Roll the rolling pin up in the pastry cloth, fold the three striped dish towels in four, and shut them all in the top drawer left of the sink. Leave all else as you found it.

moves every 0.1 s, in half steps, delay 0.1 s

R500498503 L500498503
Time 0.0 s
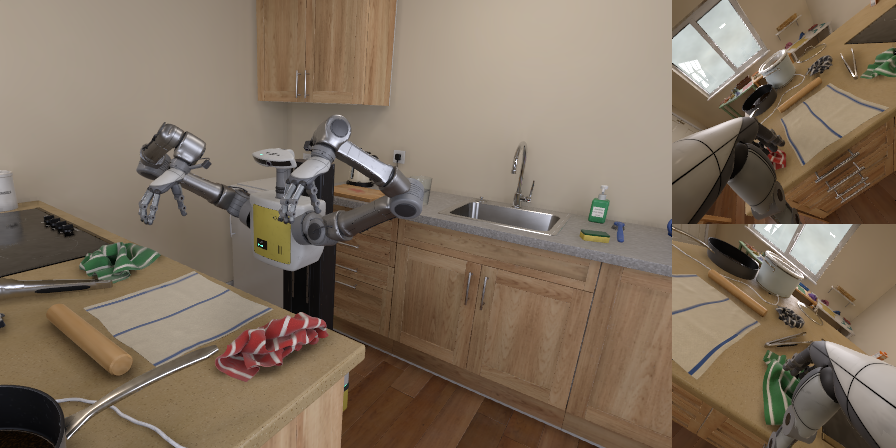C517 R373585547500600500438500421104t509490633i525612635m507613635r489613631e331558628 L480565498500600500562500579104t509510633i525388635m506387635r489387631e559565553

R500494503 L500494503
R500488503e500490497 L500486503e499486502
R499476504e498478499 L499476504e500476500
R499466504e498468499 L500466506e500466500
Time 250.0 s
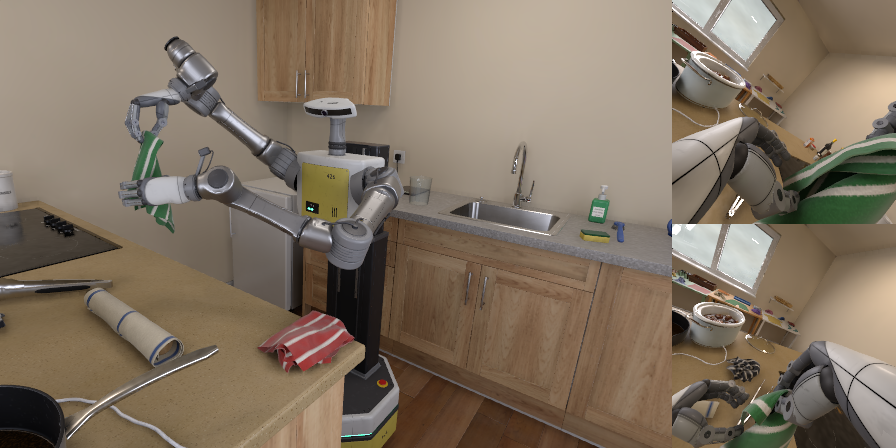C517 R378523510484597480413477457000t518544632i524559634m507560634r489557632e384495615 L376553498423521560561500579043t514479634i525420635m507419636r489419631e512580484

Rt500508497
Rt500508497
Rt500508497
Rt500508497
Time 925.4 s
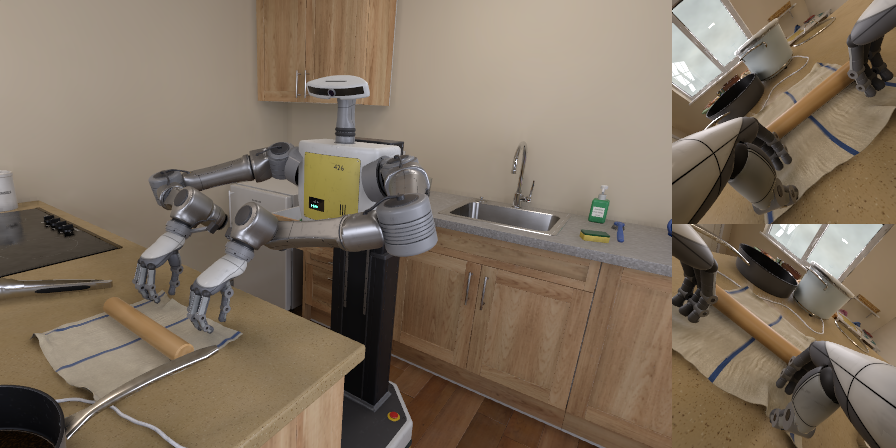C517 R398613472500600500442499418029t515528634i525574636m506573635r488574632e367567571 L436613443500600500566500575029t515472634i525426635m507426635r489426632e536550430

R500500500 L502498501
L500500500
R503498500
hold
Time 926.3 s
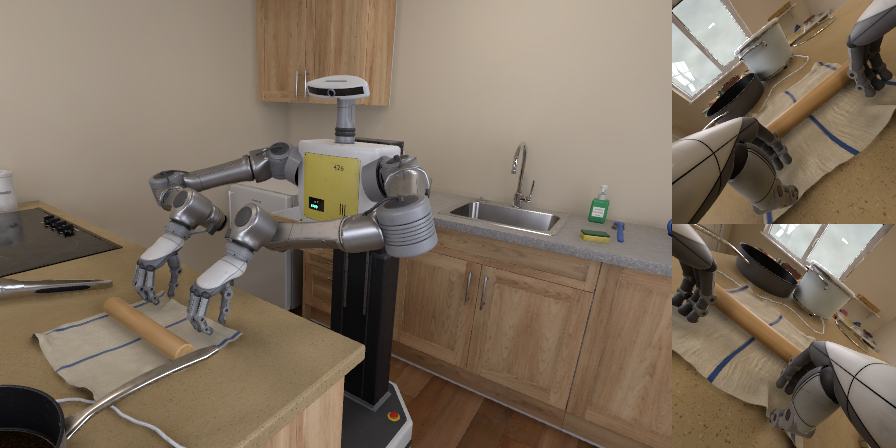C517 R397614472500600500442499418029t515528634i525574636m506573635r488574632e367567571 L436614442500600500566500575029t515472634i525426635m507426635r489426632e536550430

R498510499 L504512501
R500508500 L504508501
R502506501500498500500 L502506501
R502506501 L502506501
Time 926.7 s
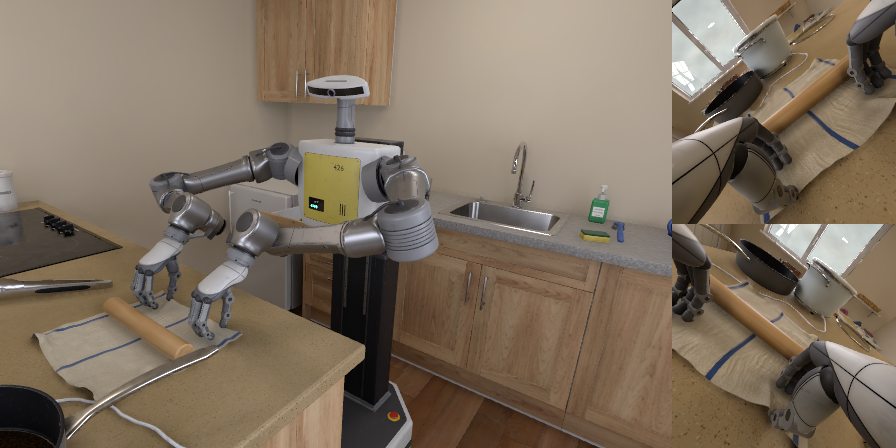C517 R397617471500600500442499418029t515528634i525574636m506573635r488574632e367569571 L437617442500600500566500575029t515472634i525426635m507426635r489426632e537552430

hold
R502506501t500499500 L502508501
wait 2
R500506500t501503500i500496500m500497500r500496500 L500506500t501497500i500503500m500503500r500504500
R498506499t501504500i500495500m500496500r500494500 L500506497t501495500i500504500m500504500r500506500
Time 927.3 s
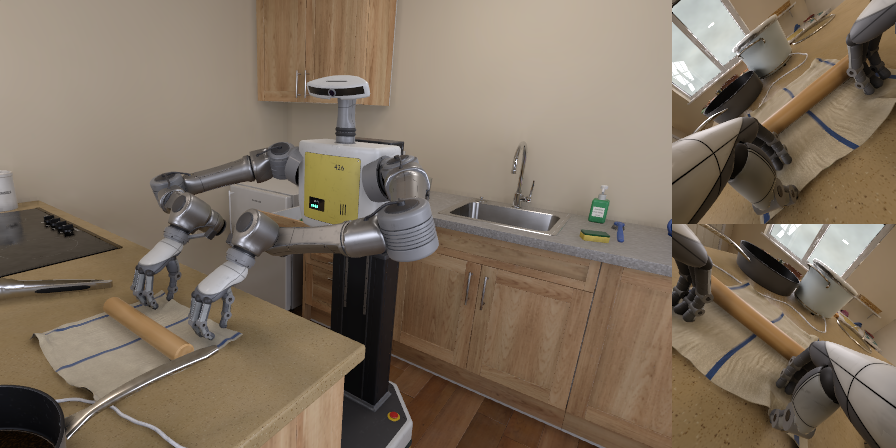C517 R397617471500600499443499418030t515528634i525574636m506573635r488574632e367569571 L437617442500600500566500575029t515472634i525427635m507427635r489426632e537553430

R498506496t501505500i500494500m500496500 L498506496i500504500m500505500r500506500
R498506496t501504500i500494500m500496500r500494500 L497506495t501495500i500504500m500505500r500506500
R498506496t501504500i500495500m500496500r500494500 L497506495i500504500m500505500r500506500
R495506496t501504500i500495500m500496500r500494500 L497506495t501496500i500504500m500505500r500506500
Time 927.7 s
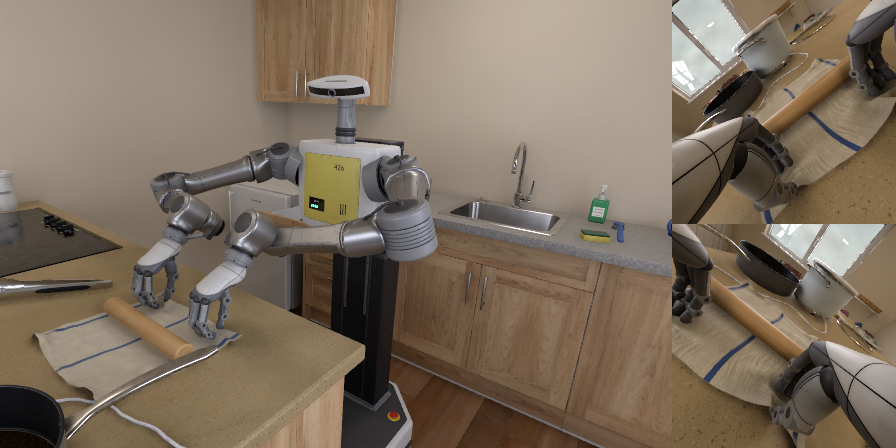C517 R396617470500600499443499418019t516532634i525566636m506568635r488566632e368569570 L436617441500600500566500575019t516468634i525432635m507433635r489434632e536553430

R495506496t501504500i500495500m500496500r500494500 L497506495t501496500i500504500m500505500r500506500
R498506496t501504500i500495500m500496500r500494500 L497506495t501495500i500504500m500505500r500506500
R498506496t501505500i500495500m500496500r500494500 L498506496t501495500i500504500m500505500r500506500
R497506497t501505500i500495500m500496500r500494500 L498506496t501495500i500504500m500505500r500506500
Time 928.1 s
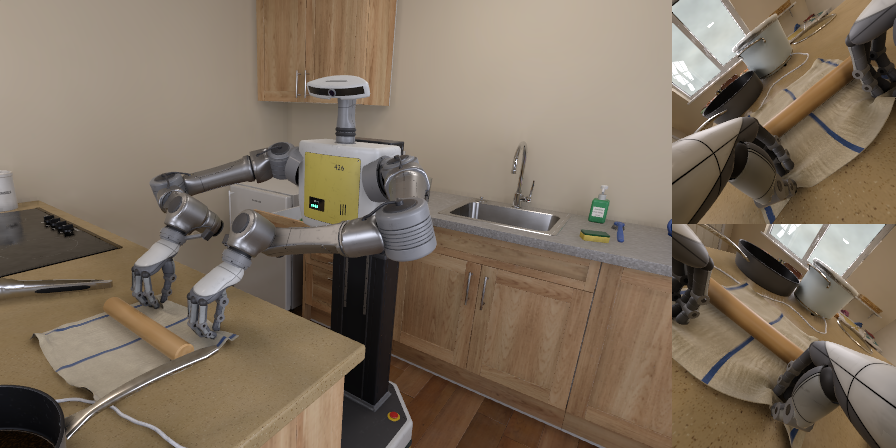C517 R395617469500600499443499418009t516536634i525560635m506563635r488558632e368569570 L435617440500600500566500575010t516464634i525437635m507439635r489442632e536553430

R497506497t501505500i500495500m500496500r500494500 L498506496t501495500i500504500m500505500r500506499
Rt501505500i500495499m500495500e500496494 Lt501495500i500504500m500505500
R498506499t501506500i500495499m500495500 L500506500t501495500i500505500m500506500
Rt501507499m500495500 Lt501494500i500505500m500506500r500501500
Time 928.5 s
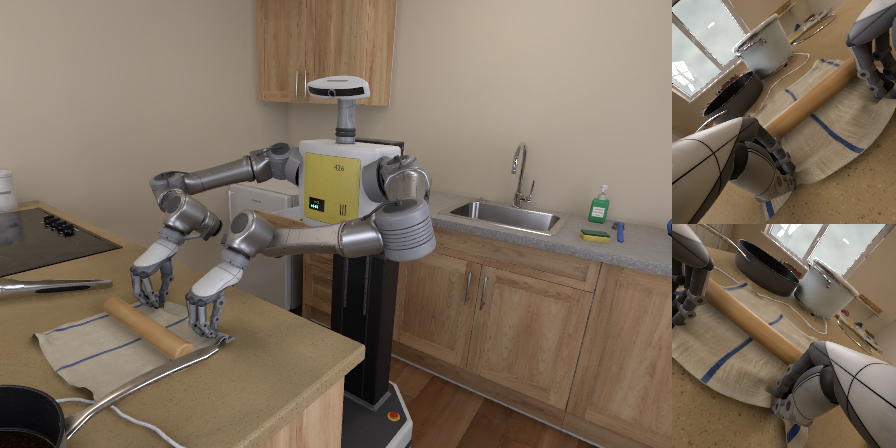C517 R395617468500600500443499418001t517539635i525555636m506557635r488552632e368568569 L435616440500600500566500575001t517460635i525442635m507444636r489448631e536553430

Rt501503499m500495500 L500508500t500498499i500505499
Rt501509497m500499499 Lt501495498i500502499m499503498
Rt502521493i497490496m500497497 Lt502483495i498506498m499506497
Rt504531488i496485494m500494496 Lt503472490i497511495m499509495
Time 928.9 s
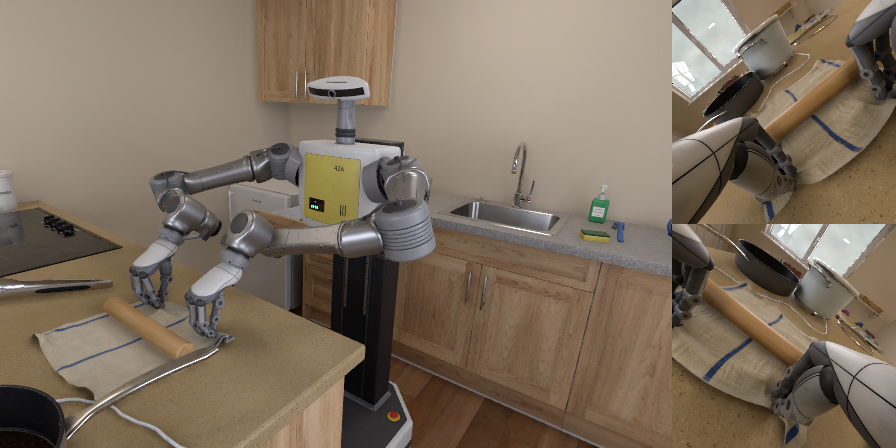C517 R395617468500600500443500418000t517540635i525554636m506554635r488551632e367568569 L434616439500600500566500575000t517461635i525446635m507446636r489449631e536553430

Rt504533486i495483492m499493496 Lt504467486i496515493m499511494
Rt504531486 Lt503472487m499508496
Rt504531486i493485493m499492496 Lt503474487
Rt504530486 Lt503475488i494514494
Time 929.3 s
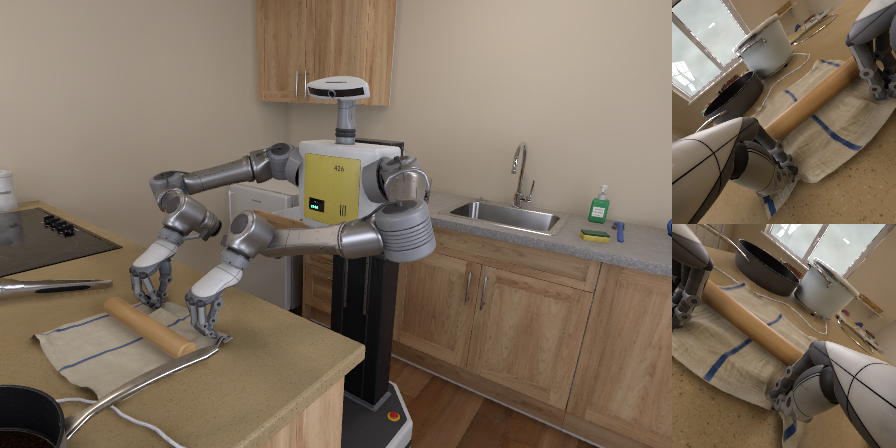C517 R395617468500600500443500418000t517544635i527553635m506554635r488551632e367568569 L434617439500600500566500576000t518452633i528447635m506452634r489449631e536553430

R500504503t503529486i495483492 L503504503t503475488
R502500504t503529486 L503500503t502477489i493513494
R502496507t503529486 L505494504t502478489i492513494
R502492507t503529487 L505490504t502478489e501488498
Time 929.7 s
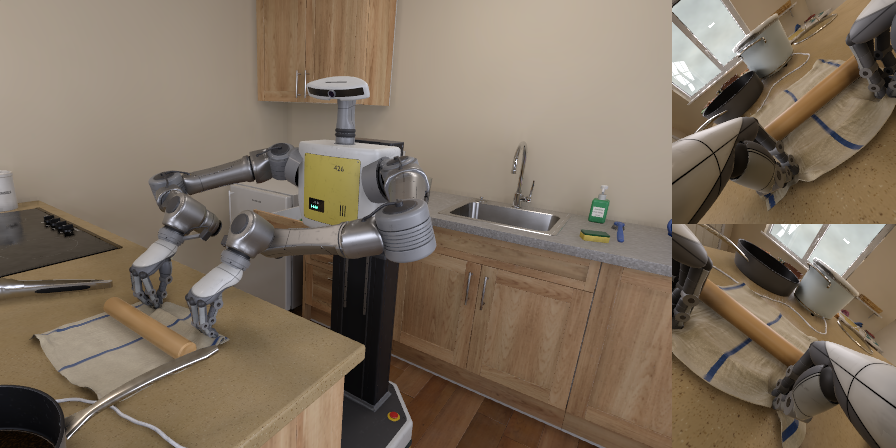C517 R394617468500600500443500418000t518544634i526555636m506554635r488551632e367568569 L435617439500600500566500576000t519448632i529447635m505454633r489449631e536553430

R503488505t503529487 L505488504t502479489
R503486505t503529487 L505488504t502479489i493517492
R502490504t503529487 L505490504t502479489
Rt503529487 Lt502479489
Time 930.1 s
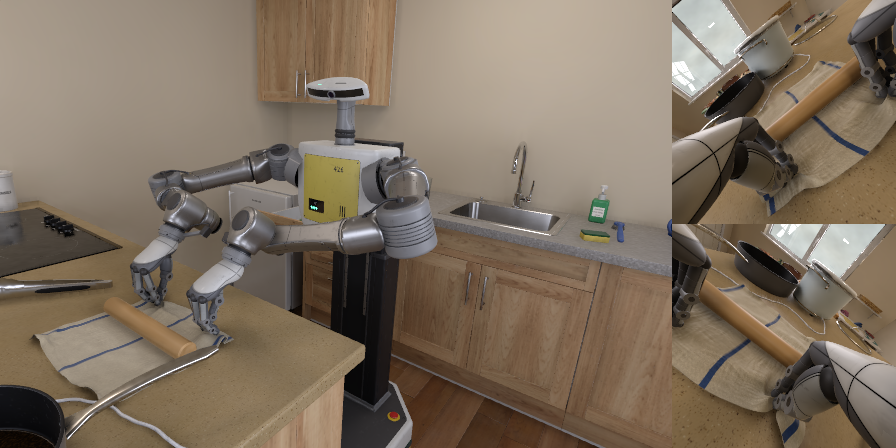C517 R395615469500600500443500418000t518545634i526555636m506554635r488551632e367567570 L435615440500600500566500575000t519448632i529446635m505454632r489449631e536551429

R502498501t503529487 Lt502479490i492514494
Rt503529487 Lt502480490
Rt503529487 Lt502480490
Rt503529487 Lt498508503i495499500m501490503r500496500
Rt503529487 Lt498509502
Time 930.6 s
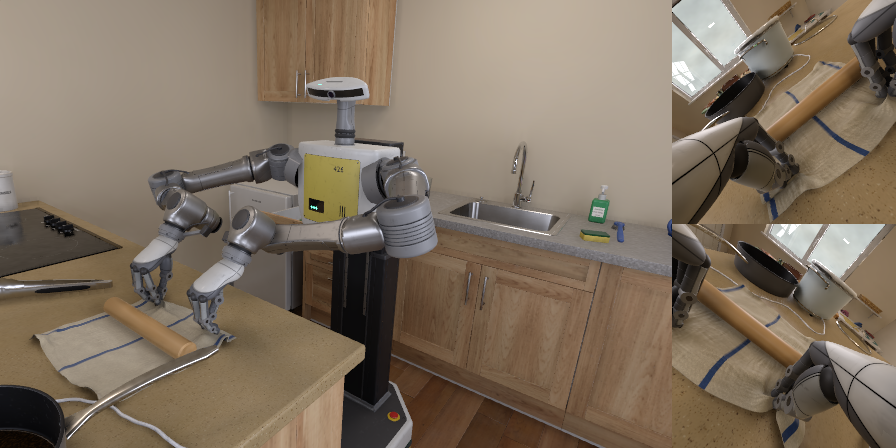C517 R395614469500600500443500418000t518545634i526555636m506554635r488551632e367567570 L435614440500600500566500575000t519446632i530446636m505455632r489449631e536551429

R503498503t503529487 Li496499500m501492503
Rt503528487 Lt502490495i496512496m500503500r500503500
Rt503528487 Lt504480491i495518493m500506499
Rt503528487 Lt505478490i494520492m500506499
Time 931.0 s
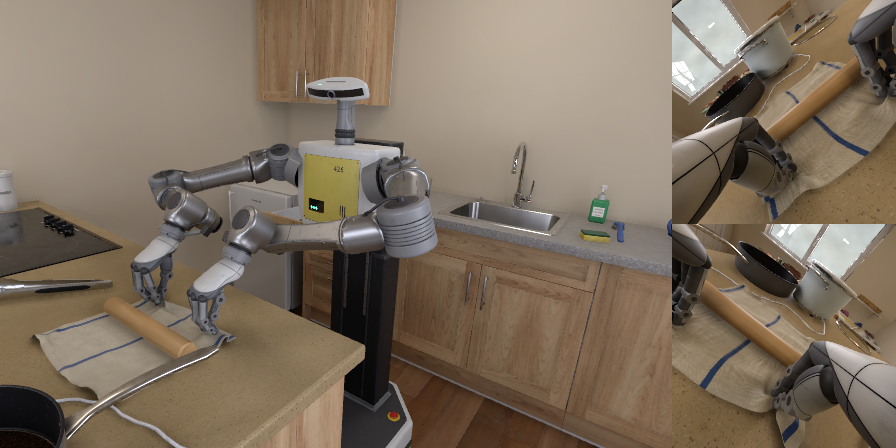C517 R395614469500600500443500418000t518545635i526555636m506554635r488551632e367567570 L435614440500600500566500575000t519450632i527443637m506451633r489446631e536551429

Rt503528487 Lt502478490m499504498
Rt503528487 Lt502478489
Rt503528487 Lt502477489
Rt503528487 Lt502477489
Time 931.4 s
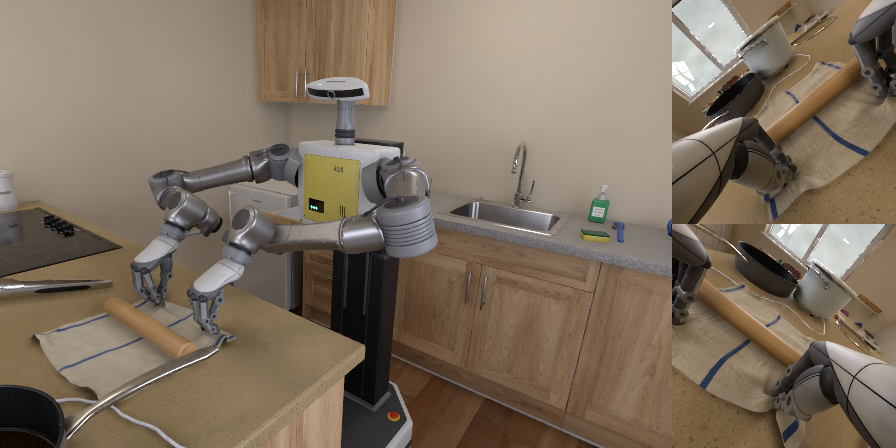C517 R395614469500600500443500418000t518545635i526555636m506554635r488551632e367567570 L435614440500600500566500575000t519449633i526443637m505455632r489449631e536551429

Rt503528487 Lt502478489i495520491m501502499
Rt503528487 Lt502478489
Rt503528487 Lt502478489
Rt503528487 Lt502478489
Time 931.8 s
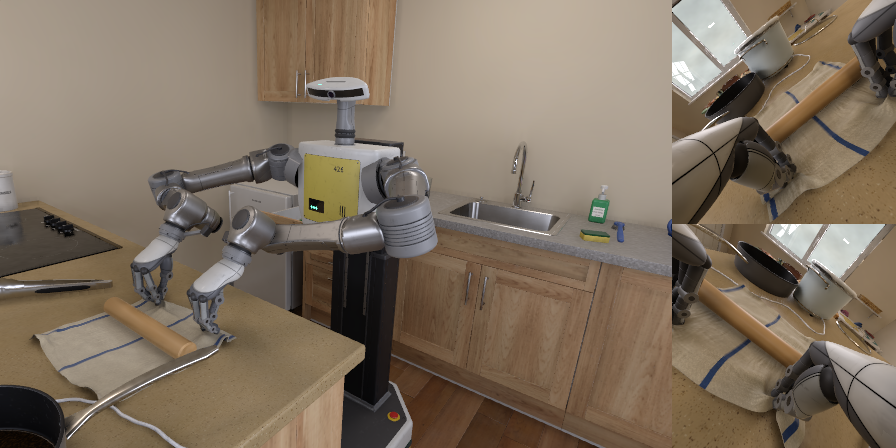C517 R395614469500600500443500418000t518545635i526555636m506554635r488551632e367567570 L435614440500600500566500575000t519448632i526442637m506455632r489449631e536551429

Rt503528487 Lt502478489i495521491
Rt503528487 Lt502478489
Rt503528487 Lt502478489
Rt503528487 Lt502479489i493519492
Rt503528487 Lt499507502i497502499m500490504r500496500
Rt503528487 Lt500490496i494510496m500496502r500498500
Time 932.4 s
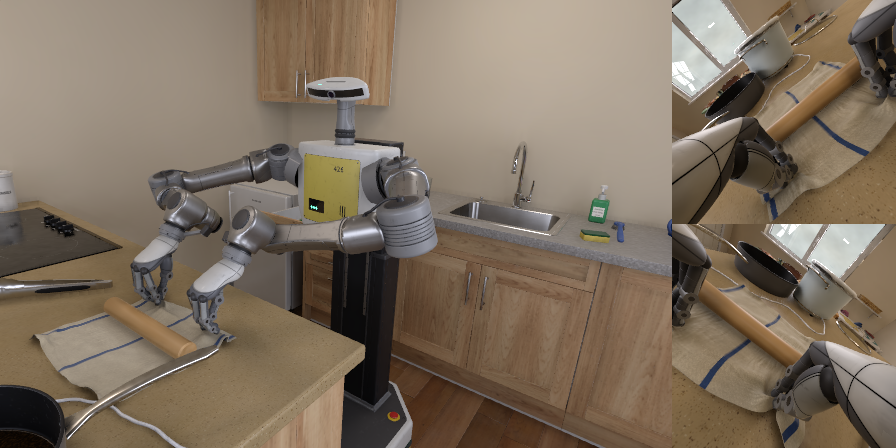C517 R395614469500600500443500418000t518545635i526555636m506554635r488551632e367567570 L435614440500600500566500575000t519447632i529445636m506456631r489449631e536551429

Rt503528487 Lt502481491i491515494m500501500r500501500
Rt503528487 Lt502478489i493520492m500504499
Rt503528487 Lt502479489
Rt503528487 Lt502478489i495522491
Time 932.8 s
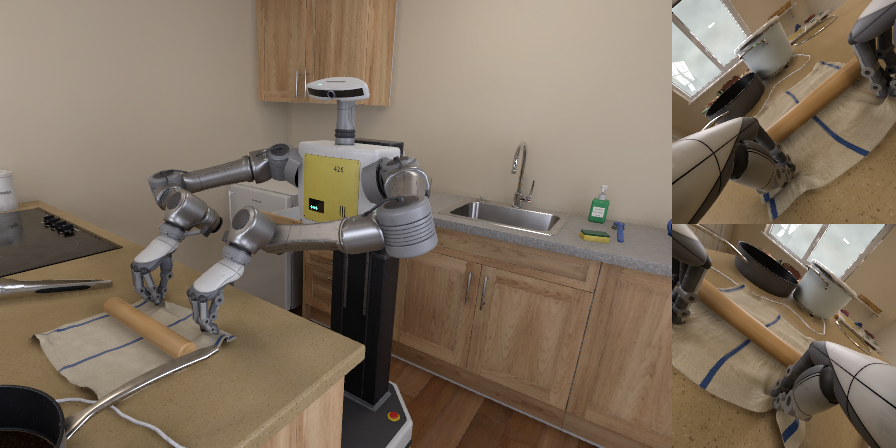C517 R395614469500600500443500418000t518545635i526555636m506554635r488551632e367567570 L435614440500600500566500575000t519448633i525441637m506454632r489448631e536551429

Rt503528487 Lt502478489i493519492
Rt503528487 Lt502478489
Rt503528487 Lt502478489
Rt503528487 Lt502477489i497523491
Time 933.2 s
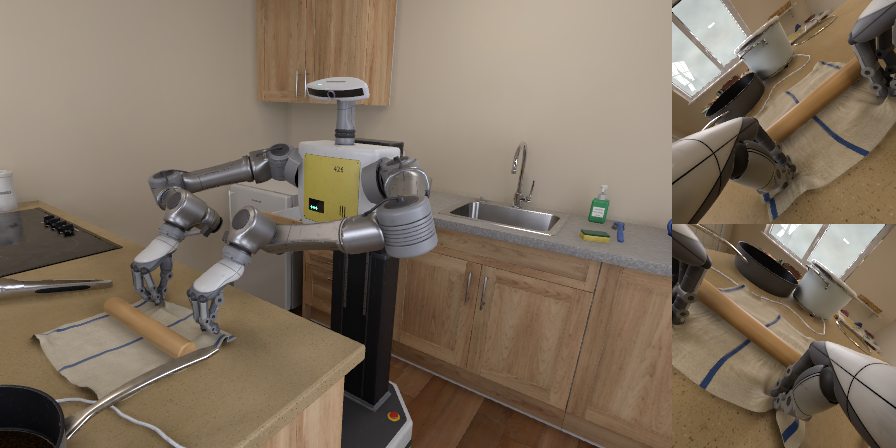C517 R395614469500600500443500418000t518545635i526555636m506554635r488551632e367567570 L435614440500600500566500575000t519449633i523441637m506456631r489449631e536551429

Rt503528487 Lt502477489
Rt503528487 Lt502477489
Rt503528487 Lt502477489i494520492
Rt503528487 Lt502477489
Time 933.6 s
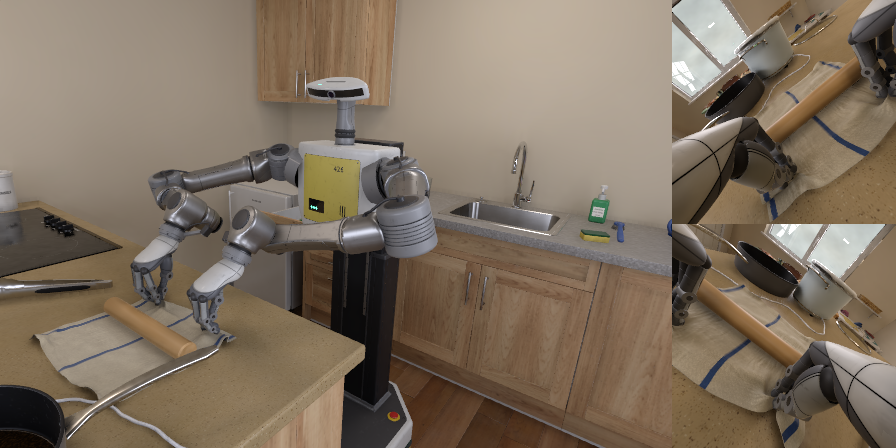C517 R395614469500600500443500418000t518545635i526555636m506554635r488551632e367567570 L435614440500600500566500575000t519448633i527443636m506456631r489449631e536551429

Rt503528487 Lt502477489
Rt503528487 Lt502478489i491516493
Rt503528487 Lt502478488
Rt503528487 Lt502478488
Rt503528487 Lt502478489
Rt503528487 Lt502478489
Rt503528487 Lt502478489
Rt503528487 Lt502478489
Rt503528487 Lt502478489
Rt503528487 Lt502478489
Rt503528487 Lt502478489
Rt503528487 Lt502478489
Rt503528487 Lt502478489
Rt503528487 Lt502478489
Rt503528487 Lt502478489
Rt503528487 Lt502478489
Rt503528487 Lt502478489
Rt503528487 Lt502478489
Rt503528487 Lt502478489
Rt503528487 Lt502478489
Rt503528487 Lt502478489
Rt503528487 Lt502478489
Rt503528487 Lt502478489
Rt503528487 Lt502478489
Rt503528487 Lt502478489
Rt503528487 Lt502478489
Rt503528487 Lt502478489
Rt503528487 Lt502478489
Rt503528487 Lt502478489
Rt503528487 Lt502478489
Rt503528487 Lt502478489
Rt503528487 Lt502478489
Rt503528487 Lt502478489
Rt503528487 Lt502478489
Rt503528487 Lt502478489
Rt503528487 Lt502478489
Rt503528487 Lt502478489
Rt503528487 Lt502478489
Rt503528487 Lt502478489
Rt503528487 Lt502478489
Rt503528487 Lt502478489
Rt503528487 Lt502479489r500499500
Rt503528487 Lt500490495i493507497m500494502r500493501
Rt503528487 L502496501t497511500i496493500m501480504r500482502
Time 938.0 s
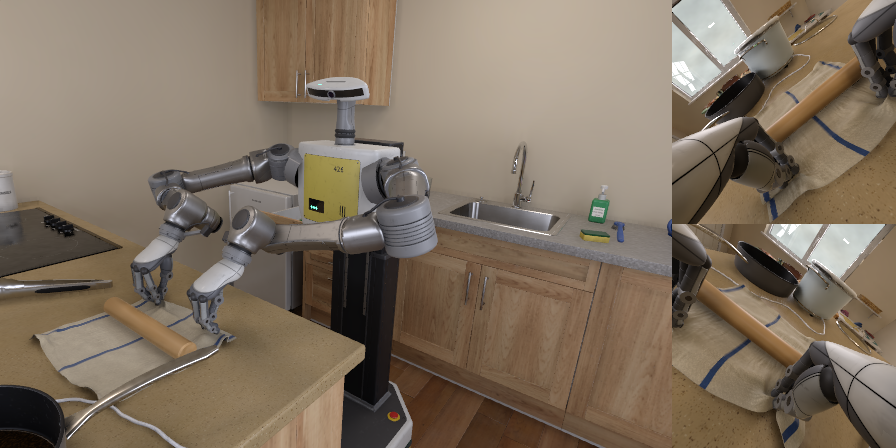C517 R395614469500600500443500418000t518545635i526555636m506554635r488551632e367567570 L435614440500600500566500575000t519447632i530446636m506456631r489448631e536551429

Rt503528487 Lt496525502i497482500m501474504r500479501
Rt503528487 Lt496525503i499483500m501474504
Rt503528487 Lt497520502i499486499m500484501r500491499
Rt503528487 Lr500495499
